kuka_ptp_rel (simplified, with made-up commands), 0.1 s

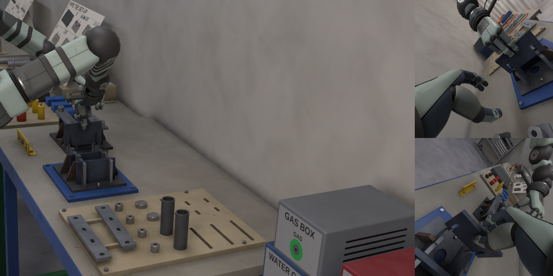R joints 119 11 57 99 20 -16 -73, 454 83 1003, 2 1 -100, 14 99 1, 3, tips 12 31 104, 20 46 105, 4 46 105, -8 37 47. L joints 123 41 19 84 -28 -46 -80, 545 195 1019, 7 -34 -94, -19 92 -35, 50, tips 13 -8 104, 20 -70 105, 5 -71 106, -8 -34 55. Torso joints 762. Base. Camera -395 -1638 1645, 58 75 -33, 80 -59 7

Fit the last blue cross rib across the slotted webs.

R: PTP_REL {A1 -0.07, A2 -0.09, A3 -0.02, A4 0.04, A5 -0.03, A6 0.14, A7 0.03}
R: GRIP(0.0)
